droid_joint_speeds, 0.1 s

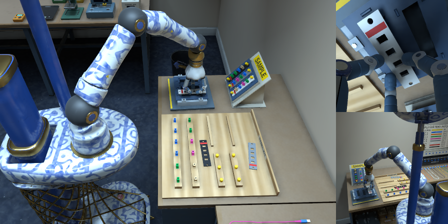R joints -47 42 -13 87 11 51 -3, 473 326 76, 0 0 -100, 84 55 0, 27, tips 0 -21 145, 21 12 147, -18 8 145. Torso joints 535. Base. Camera 349 -694 962, 0 70 -71, 100 -1 -1

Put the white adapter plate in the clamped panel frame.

[0.01, 0.03, 0.02, 0.06, 0.01, -0.09, -0.02, 0.91, 0.000, 0.000, 0.000, 0.000, 0.000, 0.000, 0.000, 0.000, 0.000, 0.000, 0.000, 0.000, 0.00]
